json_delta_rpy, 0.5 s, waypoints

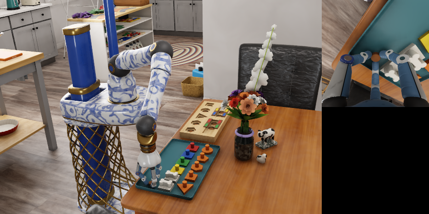R 382 -380 753, 1 1 -100, 98 22 1, 21, tips 0 -18 146, 17 10 146, -15 9 147. Base. Camera 943 -1432 1604, -39 83 -41, 91 40 -6

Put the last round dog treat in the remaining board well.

{"arm": {"position": {"x": 1.4, "y": 43.8, "z": 35.0}, "rotation": {"roll": 0.0, "pitch": 0.0, "yaw": 2.3}, "grip": 0.04, "thumb": {"thumb_x": 0.0, "thumb_y": 2.3, "thumb_z": -0.7}, "index": {"index_x": -3.3, "index_y": -2.2, "index_z": -1.1}, "middle": {"middle_x": 2.9, "middle_y": -2.2, "middle_z": -1.3}}, "base": {"forward": 0.0, "left": -0.1, "turn_left": 0.0}}
